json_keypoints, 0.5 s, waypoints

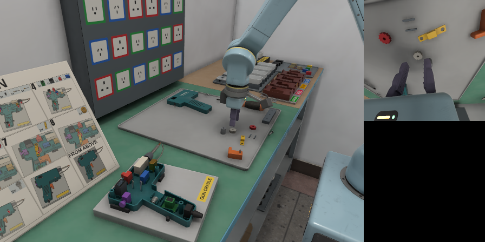R 447 -2 49, -1 0 -100, -14 99 0, 33. Base. Camera 200 674 414, 48 -75 -46, -84 -55 1
{"arm": {"points": [447.9, -1.8, 169.4, 450.9, -27.8, 49.3, 443.5, 24.6, 49.4]}, "base": [0.0, 0.0, 0.000]}

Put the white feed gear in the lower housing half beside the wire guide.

{"arm": {"points": [448.6, -5.7, 138.7, 452.4, -32.1, 18.8, 444.9, 20.2, 18.7]}}
